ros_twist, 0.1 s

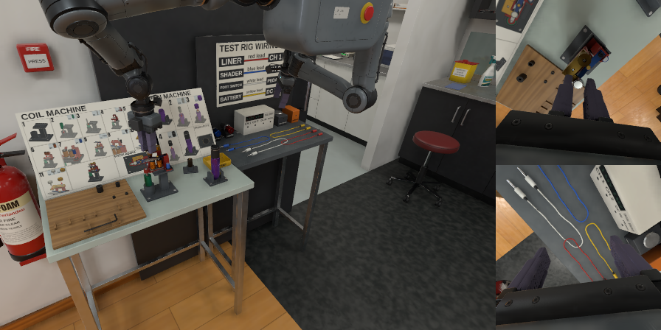R 390 -218 1098, 19 8 -98, 91 -40 14, 94. L 274 432 1066, 0 0 -100, -86 -52 0, 20. Base. Camera -601 650 1523, 70 -50 -51, -56 -83 5

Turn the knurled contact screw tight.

right_twist: {linear: {x: 0.000, y: 0.000, z: 0.000}, angular: {x: 0.00, y: 0.00, z: 0.00}}
right_gripper: {position: 0.094}
left_twist: {linear: {x: -0.027, y: 0.001, z: 0.117}, angular: {x: 0.00, y: 0.00, z: 0.00}}
left_gripper: {position: 0.020}
cmd_vel: {linear: {x: 0.000, y: 0.000}, angular: {z: 0.00}}
